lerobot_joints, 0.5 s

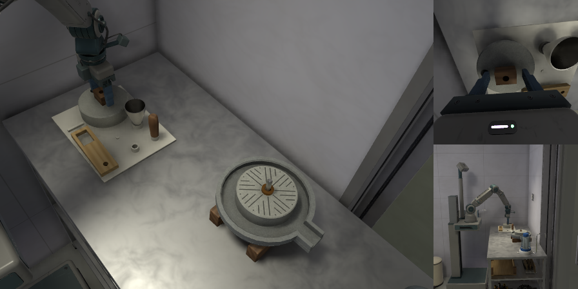R joints -14 47 20 99 -24 39 46, 525 253 75, -1 -1 -100, 3 -100 1, 72. Torso joints 587. Base. Camera 235 -525 807, 45 46 -77, 76 -64 6
{"j1.pos": -13.9, "j2.pos": 46.8, "j3.pos": 20.3, "j4.pos": 99.1, "j5.pos": -24.1, "j6.pos": 39.1, "j7.pos": 45.6, "grip.pos": 65, "t1.pos": 586.9, "forward.pos": 0.0, "left.pos": 0.0, "turn_left.pos": 0.0}

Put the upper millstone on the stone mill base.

{"j1.pos": -14.2, "j2.pos": 47.5, "j3.pos": 19.8, "j4.pos": 99.1, "j5.pos": -24.4, "j6.pos": 38.2, "j7.pos": 45.8, "grip.pos": 65, "t1.pos": 586.9, "forward.pos": -0.2, "left.pos": 0.0, "turn_left.pos": 0.0}
